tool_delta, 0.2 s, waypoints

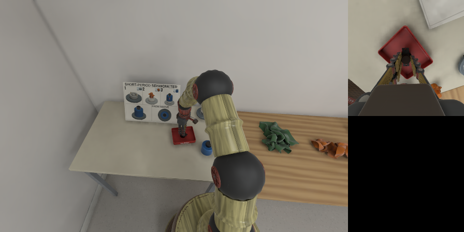R 65 876 602, 1 100 0, 51 0 86, 26. Base. Camera 943, 0 76 65, 100 0 0

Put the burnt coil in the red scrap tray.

R500500505501501500519
